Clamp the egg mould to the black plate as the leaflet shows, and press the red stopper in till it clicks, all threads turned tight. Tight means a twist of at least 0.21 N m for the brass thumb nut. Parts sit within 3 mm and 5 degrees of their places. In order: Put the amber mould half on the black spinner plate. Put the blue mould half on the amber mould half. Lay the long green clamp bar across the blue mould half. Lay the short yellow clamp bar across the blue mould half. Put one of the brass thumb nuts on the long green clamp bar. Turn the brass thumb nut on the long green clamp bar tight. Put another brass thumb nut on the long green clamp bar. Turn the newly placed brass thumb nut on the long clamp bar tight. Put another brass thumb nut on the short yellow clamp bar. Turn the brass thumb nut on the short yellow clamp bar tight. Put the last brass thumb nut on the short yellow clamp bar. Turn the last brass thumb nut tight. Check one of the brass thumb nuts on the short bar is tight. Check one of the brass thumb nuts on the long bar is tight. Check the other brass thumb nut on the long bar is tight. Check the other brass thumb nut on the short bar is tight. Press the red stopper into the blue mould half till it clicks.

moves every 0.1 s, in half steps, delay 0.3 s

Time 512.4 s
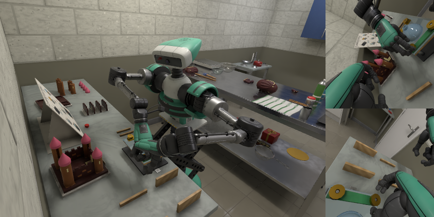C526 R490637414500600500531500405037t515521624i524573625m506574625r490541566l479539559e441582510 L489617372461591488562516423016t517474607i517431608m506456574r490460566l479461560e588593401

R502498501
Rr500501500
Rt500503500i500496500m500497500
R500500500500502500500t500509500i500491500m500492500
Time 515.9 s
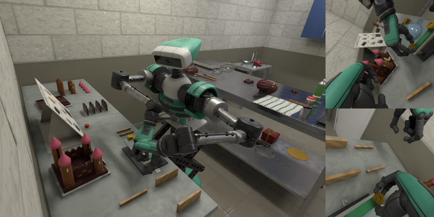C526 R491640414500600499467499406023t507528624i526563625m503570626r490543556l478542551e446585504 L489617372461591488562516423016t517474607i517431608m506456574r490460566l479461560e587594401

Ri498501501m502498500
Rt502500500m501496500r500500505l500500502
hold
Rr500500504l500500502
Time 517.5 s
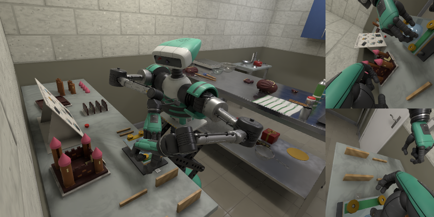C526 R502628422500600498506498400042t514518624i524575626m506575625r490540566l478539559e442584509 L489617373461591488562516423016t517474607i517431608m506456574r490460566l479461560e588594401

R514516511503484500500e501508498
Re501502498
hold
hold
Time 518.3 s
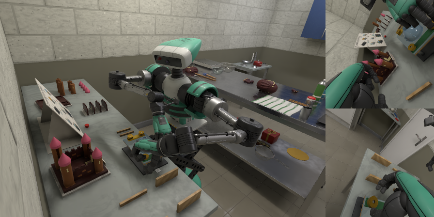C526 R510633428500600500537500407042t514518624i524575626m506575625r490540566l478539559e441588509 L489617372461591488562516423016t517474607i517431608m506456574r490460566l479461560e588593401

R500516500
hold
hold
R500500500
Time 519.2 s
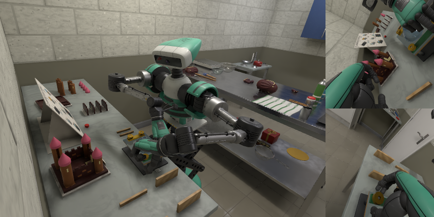C526 R509640428500600500537500407035t515521624i524572626m506572626r490540566l478539559e440591510 L489617373461591488562516423016t517474607i517431608m506456574r490460566l479461560e588593401

R499500504500502500500t502518494i498491496m500490495r500500498l501500498
Rt504534485i497483493m499482491r500500497
R498500503500504500500t506540480i497478491m499477489l501500497
R499498502500508500500r500500497
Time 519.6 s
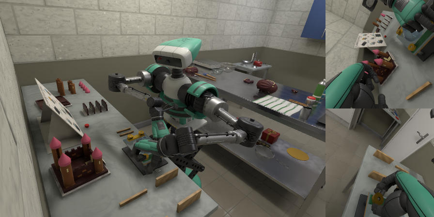C526 R510640428501600500536500407024t515528625i524565626m506567626r490540566l478539559e440591510 L489617372461591488562516423016t517474607i517431608m506456574r490460566l479461560e588593401

R499498502499512502500t505540480i496477491m499474488r500500497l500500498
R499498502499518502500l500500498
R499498502500526500500t506540479i494480492r500500497l500500498
R499498502500532500500
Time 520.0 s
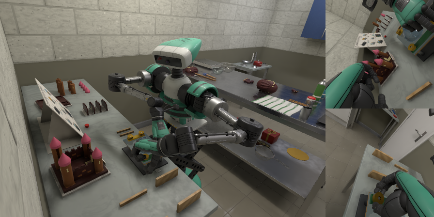C526 R510640428501600500532500405019t515531623i526563625m507567626r490540562l479539556e440591510 L489617372461591488562516423016t517474607i517431608m506456574r490460566l479461560e588593401

R499498502502534501500t509540479i494483493m498473487r500501497l501501498e515482486
R497498500502536501500
R496498499500536503500
R496498499499536502500t511540479i497481492r500501498l500501498
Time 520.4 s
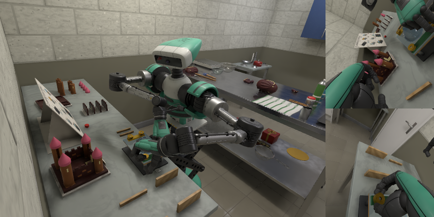C526 R511640428501600500514500401018t510531623i524561625m507568626r490540559l479540554e441590508 L489617372461591488562517423016t517474607i517431608m506456574r490460566l479461560e588593401

R496498499500536500500
R496498499502536501500
R497498500500536503500t512539479i495481491r499501499l500501500
R497498500499534502500e522488484
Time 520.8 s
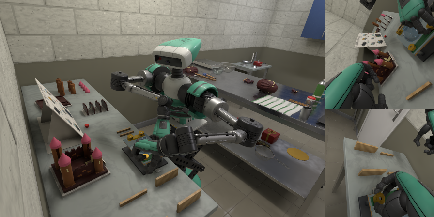C526 R511640428501600500488500401017t511532623i525561625m500566626r490541557l479541552e445587505 L489617372461591488562516423016t517474607i517431608m506456574r490460566l479461560e588593401

R497498500500522500500
hold
Rt515539479m505473486r500501500
hold
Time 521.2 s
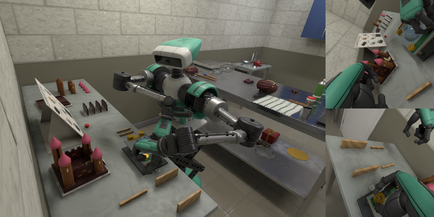C526 R511640428501600500466500406016t509532623i527559624m500567626r490542556l478542551e449586502 L489617372461591488562517423016t517474607i517431608m506456574r490460566l479461560e588593401

Rt512531486i494485494m504477489
Rt504511497i497495499m500492498
Rt499500500i499500500m498500500r500499500
Rt500499500i500500499m498500500
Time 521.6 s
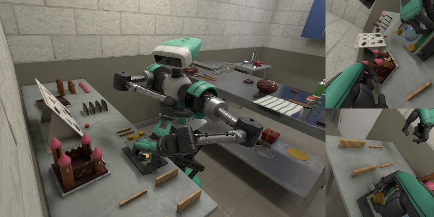C526 R511640428501600500465500406017t510532623i527560624m503568626r490543556l478542551e449586501 L489617372461591488562516423016t517474607i517431608m506456574r490460566l479461560e588593401

Rt500499499i500501499m499501499
Rt501498499i500502499m499501499
Rt502493500i500506500m500505499r500500501l500499501
R497498500t504488501i498513500m502510499r500499504
Rt504491502i498514501m503507500l500499503
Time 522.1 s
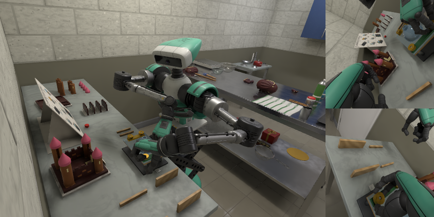C526 R511640428501600500464500407022t508529623i527562624m501570626r490542556l478542551e450585501 L489617372461591488562516423016t517474607i517431608m506456574r490460566l479461560e588593401

Rt504495501i497508501m504502500r500499507l501498506
Ri498502501m504497500
Ri499498500r500500504l500500503
Rr500500502l500500502
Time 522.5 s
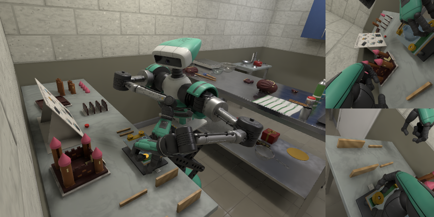C526 R510640428501600500464500407043t512519624i526576625m503578625r490541560l478541554e450585501 L489617373461591488562516423016t517474607i517431608m506456574r490460566l479461560e587593401

hold
hold
R499472502499498502500
R495446506498492503500
R487440518494478505500
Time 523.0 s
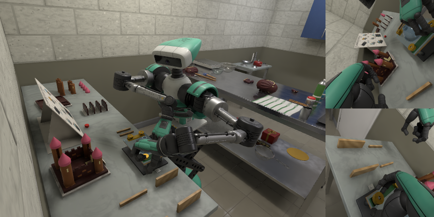C526 R510640428501600500464500407042t514518624i524575625m506575625r490540566l478540559e450585501 L489617373461591488562516423016t517474607i517431608m506456574r490460566l479461560e588593401

R478448526490462507500
R472460534490452507500
R468472536491450506500e439502569
R468482536490450503500e442508574
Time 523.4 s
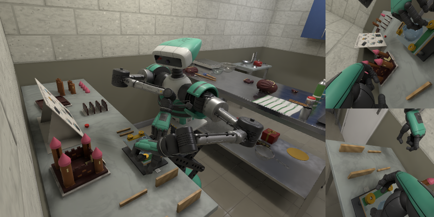C526 R509630430498600496475496403042t514518624i524575625m506575625r490540566l478540559e447582504 L489617372461591488562517423016t517474607i517431608m506456574r490460566l479461560e588593401

R468488536493450502500
R467494538497448500500
R464498538498448499500
R464502535501448498500
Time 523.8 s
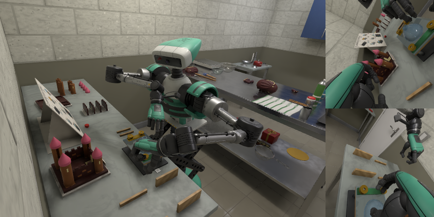C526 R502624438496599487513487402042t514518624i524575625m506575625r490540566l478540559e434582519 L489617372461591488562517423016t517474607i517431608m506456574r490460566l479461560e588593401

R464504535503448500500
R465506534504448501500
R466510532506448502500
R466514532509448502500
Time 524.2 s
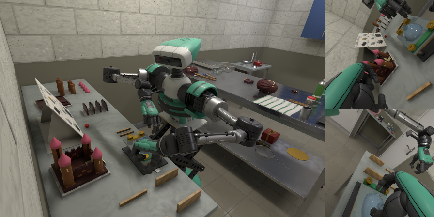C526 R494624446501599485549487414042t514518624i524575625m506575625r490540566l478540559e426588534 L489617373461591488562516423016t517474607i517431608m506456574r490460566l479461560e588593401

R469518532510450503500
R471520528511452506500
R476522525511456508500
R483526520508466509500e502504487
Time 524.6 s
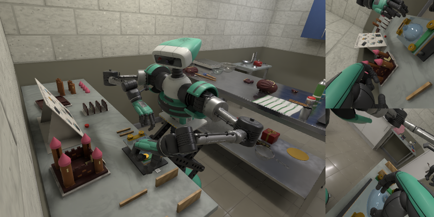C526 R487627454505599491578490438042t514518624i524575625m506575625r490540566l478540559e423596541 L489617373461591488562516423016t517474607i517431608m506456574r490460566l479461560e588593401

R486526515507476508500
R492516507505486504500
hold
R500500500502500501500
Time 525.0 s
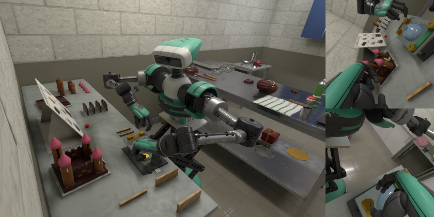C526 R482632459501600498593498462042t514518624i524575625m506575625r490540566l478540559e424600540 L489617372461591488562516423016t517474607i517431608m506456574r490460566l479461560e588594401

hold
R499502502t501502500i500498500m500498500
R495514504499500502500t501504500i499499500
R492528504t501501500
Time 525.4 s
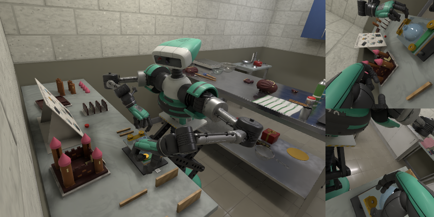C526 R482633459500600500594500466042t514518624i524575625m506575625r490540566l478540559e424600539 L489617373461591488562516423016t517474607i517431608m506456574r490460566l479461560e588594401

R495532504t500504500i500498500m500498499
R499530502t500499500i500500501m501500500
R500518500
Rm500501500
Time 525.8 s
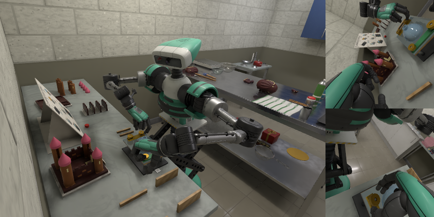C526 R480637460499600500594501466038t515521624i523574625m506573625r490540566l478540559e424601540 L489617373461591488562516423016t517474607i517431608m506456574r490460566l479461560e588594401

hold
Ri500500499
Rt500502500i500495499m500498500
Rt500508500i500490499m500492500
R499498502500498500500t500511500i500489500m500489500
Rt500511500i500489500m500489500
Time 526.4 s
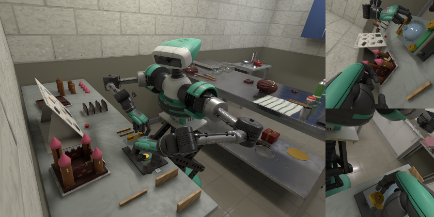C526 R480641460499600500594501466038t515520624i523573626m506573625r490540566l478540559e424603540 L489617373461591488562516423016t517474607i517431608m506456574r490460566l479461560e588594401

Rt500504501i500499500m500499500
R498500503500502500500t501514495i499492497m499492496r500500499l500500499
R496500502500504500500t503531487i497485494m499485492r500500497l500500498
R499500502500506500500t505540479i496477491m499478489l501500497
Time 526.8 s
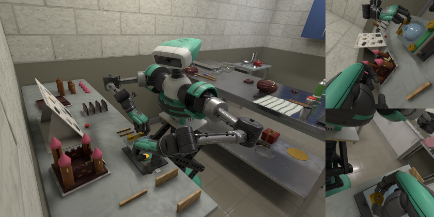C526 R480640460499600500594500467024t515528625i524566626m506567626r490540566l478540559e424603540 L489617372461591488562516423016t517474607i517431608m506456574r490460566l479461560e588594401

R499500502500508500500t505538480r500500497
R499498502500512500500t505540479i497475490m499475488r500500497l501501498
R500498500500516500500t505535483i498477492m499477490l501501498
R500498500500522500500t506539480i497475490m501476489r500500497l500500498e495486516
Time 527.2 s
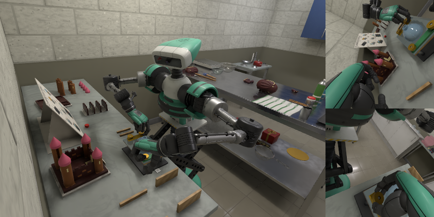C526 R480641460500600500594500465021t515531624i523566625m506567625r490540563l478540557e424604541 L489617372461591488562516423016t517474607i517431608m506456574r490460566l479461560e587594401

R500498503499528502500t507540479m504480490l500500498
R500498503499530502500r500501497l500500498
R500498503500530500500m506479490l500501498
R500498503500530500500
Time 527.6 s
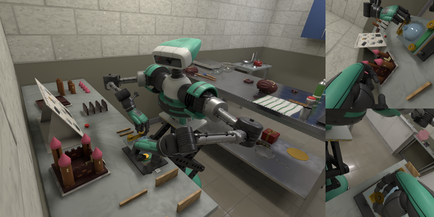C526 R480641460500600500589500454018t514531624i525565625m501564624r490540560l479540554e423602543 L489617372461591488562516423016t517474607i517431608m506456574r490460566l479461560e587594401

R500500503500530500500r500501498l500501499
R502500504500530500500
R504500505502528501500
R502500504502518501500t514540479r499501499
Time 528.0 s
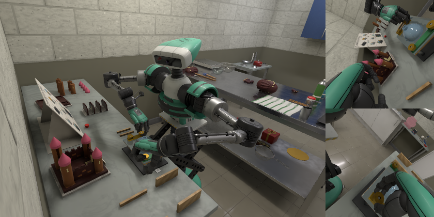C526 R480640460500600500576500435019t510531623i525564625m506567625r490541558l478541552e422600548 L489617372461591488562517423016t517474607i517431608m506456574r490460566l479461560e588594401

hold
Rt518540479m497475488
hold
Rt515532486i496484494m497481492
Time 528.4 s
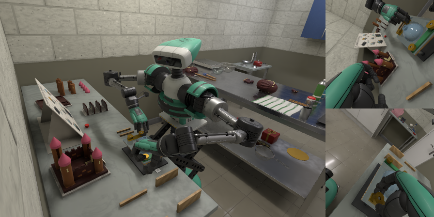C526 R481641460500600500563500423018t506531623i525562625m508567625r490542556l478542551e422599550 L489617372461591488562516423016t517474607i517431608m506456574r490460566l479461560e588594401

Rt505512497i498494498m498493498
R499498504t499500500i500501500m500501500
Rt500499500i500501500
Rt501498500i500502500m501501500
Rt501498500i499502500m501501500
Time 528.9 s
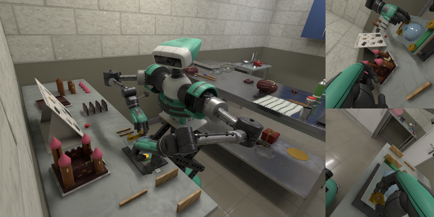C526 R481640461500600500563500422020t506531623i526563625m507568626r490542556l478542551e422599550 L489617372461591488562516423016t517474607i517431608m506456574r490460566l479461560e588594401

Rt502493500i499505500m500504499r500499501l500499501
Rt505489501i499511500m499509499r501497503l500498504
Rt506491501i499512500m498509499r500498506l500499503
Rt505495501i498506500m498503500l501498503
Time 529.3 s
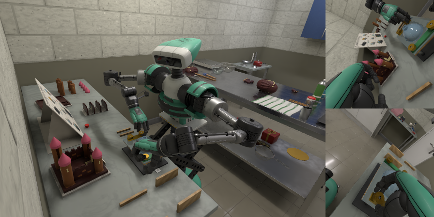C526 R481640461499600500563501422025t507528623i526566625m508572626r490542556l478542551e422599550 L489617373461591488562516423016t517474607i517431608m506456574r490460566l479461560e588594401

Rt504498500i499500500m499497500r500500503l501499504
Rr500500502l501499504
Rm500497500r500500502l500501503
Rr500500502l500500502
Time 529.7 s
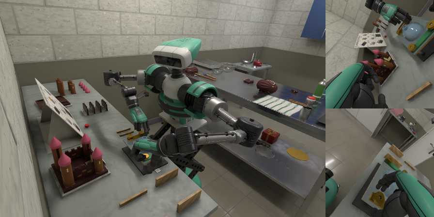C526 R481640461499600500563501422044t513519624i524577625m506579625r490540562l478539555e422599550 L489617373461591488562516423016t517474607i517431608m506456574r490460566l479461560e587594401

Rr500500502
Rt500502500i500497500m500498500r500500502
R500500500500498500500i500498500m500499500
R501500498500494500500t501508499i499496499m500496499r500501499l501501499
R501500498498490499500t500499500i499500500m500500501r500500501l501500500
R500500497498484499500t500505500i500497500m500497500r500501500l500500499
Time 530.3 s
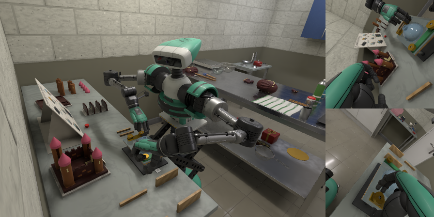C526 R481640461499600500563501422041t515518624i524575625m506575625r490540565l478539559e422599550 L489617372461591488562516423016t517474607i517431608m506456574r490460566l479461560e588594401

R498500499500466500500t500499501i500500501m500500501r500500501l500500501
R498500499500446500500t500505500i500498500m500497499l500500499e506510472
R500500497501438498500t500498500i500501500m500501500l500500501
R500500497501440498500t500498500
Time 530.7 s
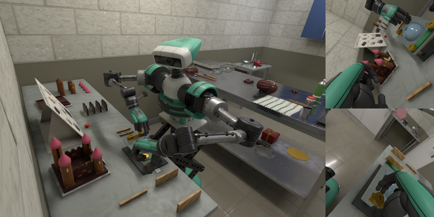C526 R481640460500600499569500427036t515522624i523572625m506573625r490540566l479539559e422600549 L489617373461591488562516423016t517474607i517431608m506456574r490460566l479461560e588594401

R500500500500462500500m500501500
hold
hold
R500498503500502500500t500502500i500497500m500498500
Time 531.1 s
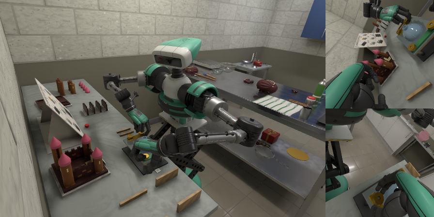C526 R481641460500600500592500462034t515523624i523572625m506572625r490540566l478539560e424603541 L489617372461591488562516423016t517474607i517431608m506456574r490460566l479461560e588593401

R500500500500504500500t500508500i500492500m500492500
R498500499t500511500i500488500m500489500
R499500502500502500500t500511500i500489500m500489500
R499500502500502500500t501506498i499497498m500497498l501500499
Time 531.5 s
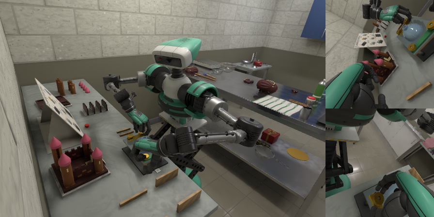C526 R480641460500600500594500467035t515522624i524572625m506572625r490540566l478539560e424603540 L489617373461591488562516423016t517474607i517431608m506456574r490460566l479461560e588593401

R497500500500504500500t503523491i498490495m499490494r500500497l501500497
R496500502500506500500t505538481i497483492m499482490
R499498502500506500500t504531486i498484494m499484492r500500497l501500497
R500498500500512500500t503528488r500500497l501500497
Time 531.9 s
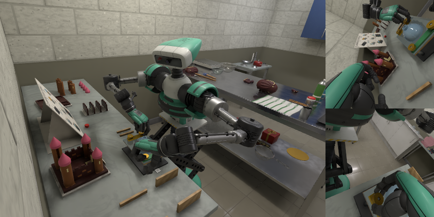C526 R481640460500600500594500465023t515527625i524565626m506566627r490540566l478539560e424603541 L489617372461591488562517423016t517474607i517431608m506456574r490460566l479461560e588593401

R500498500499518502500t504531486i497483494m499481492
R502498501499526502500t505536483i496481493m500480491r500500497l500500498
R502498501500532500500t506538481i496480492m500479490r500500497l500500498
R503498502500534500500l500500498e493482522
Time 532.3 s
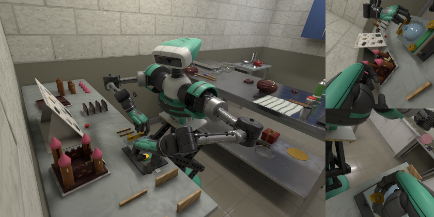C526 R480641460500600500592500460021t515530623i525565625m506567625r490540562l479539556e424603542 L489617373461591488562516423016t517474607i517431608m506456574r490460566l479461560e588593401

R503498502500536500500t509538481r500501498l500501498
R502498501500536500500
R502498501500536500500t513538480i497483493r500501498
R500498500500536500500
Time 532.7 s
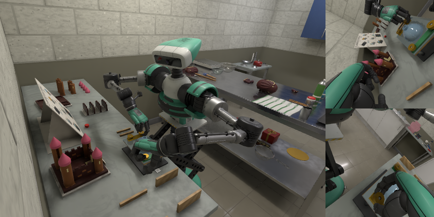C526 R481641461500600500581500441020t510530623i524563624m506567625r490540559l479539553e422601546 L489617373461591488562516423016t517474607i517431608m506456574r490460566l479461560e588594401

R501498498500534500500t517538481i497484494m498478490r499501499l500501499
R501498498499522502500t519538481m498477489
hold
R498496499t521538480r500502499l500501500
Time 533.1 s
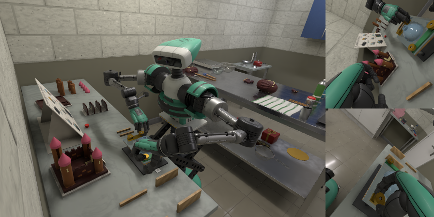C526 R481641461500600500563500422019t505531622i524562624m507568625r490541557l479540552e422598550 L489617373461591488562516423016t517474607i517431608m506456574r490460566l479461560e588594401

hold
Rt517530488i498488496m499482493r500501500
Rt505511497i499495498m500494498r500499500
Rt498500500i499500500m500501500l500499500
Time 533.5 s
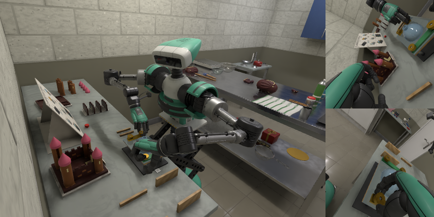C526 R481641461500600499556499417019t506531622i524561624m506568625r490542556l478541551e422597551 L489617373461591488562516423016t517474607i517431608m506456574r490460566l479461560e588594401

Rt498499500i499501500r500499500
Rt500499500i499502500m500501500
Rt500499500i500502500m500502500
Rt502494500i500505500m500506500r500500502l501500501
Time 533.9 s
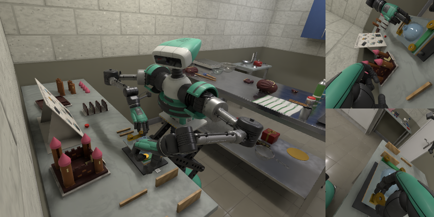C526 R481641461500600499555500417022t505529623i524563625m506569625r490542556l478541551e422597551 L489617373461591488562516423016t517474607i517431608m506456574r490460566l479461560e588594401

Rt506488501i500511500m500508500l501498503
Rt507491501i500513500m500505500r500499506l501499505
Rt507496501i500506500m500501500r500499504l500499503
Rm500498500l500500502
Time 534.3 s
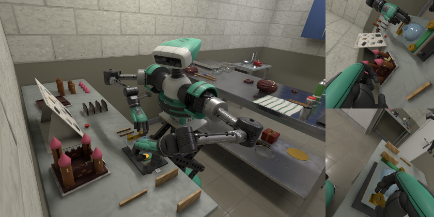C526 R481640461500600499555500416030t506525623i524568625m506573625r490542557l478541552e422597551 L489617373461591488562516423016t517474607i517431608m506456574r490460566l479461560e588594401

Rr500500502l500500502
Rt501500500
Rt501500500r500500502
Rr500500502l501500502
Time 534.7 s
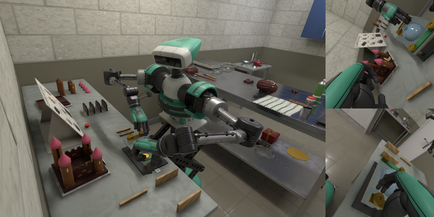C526 R481640461500600499555500416042t514519624i524576625m506575625r490541562l478539556e422597551 L489617373461591488562516423016t517474607i517431608m506456574r490460566l479461560e588594401

R500496500t501498500i500501500m500502500r500500502
R497472500r500500502
R489446504496500505500l500500501e499468512
R464440518488500513500
R437452531477498520500
R417474541476496522500
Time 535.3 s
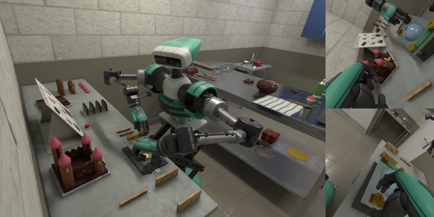C526 R481638461500600499555500416044t515517624i524576625m506576625r490541565l479539559e422596551 L489617372461591488562516423016t517474607i517431608m506456574r490460566l479461560e588594401

R408490543477496520500
R406502542480496520500
R406508542484496518500
R407512541486498515500
